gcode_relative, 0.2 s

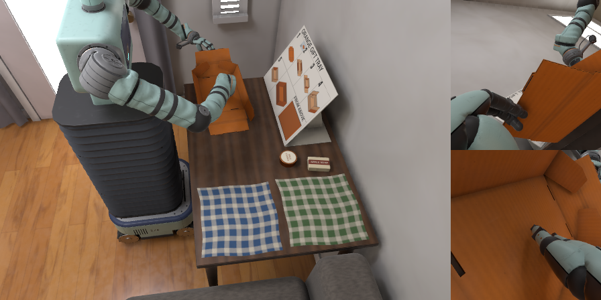R 431 71 2, 25 -10 -96, -10 99 -13, 25, tips 46 87 62, 22 120 81, 4 129 86. L 376 382 37, 47 -63 -61, -37 49 -79, 63, tips 13 -4 105, 17 -84 105, 3 -76 105. Base. Camera 290 -987 1063, 7 60 -79, 99 -13 -1

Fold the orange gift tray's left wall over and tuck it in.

T1 G91 G1 X0.0 Y0.0 Z0.0 A0.0 B0.0 C0.0 S10.0
T2 G91 G1 X0.6 Y-13.3 Z8.4 A-1.1 B-0.9 C-2.3 S60.2
T2 M100 (thumb) 0.0 -1.1 0.0
T2 M100 (middle) 0.0 2.7 0.0
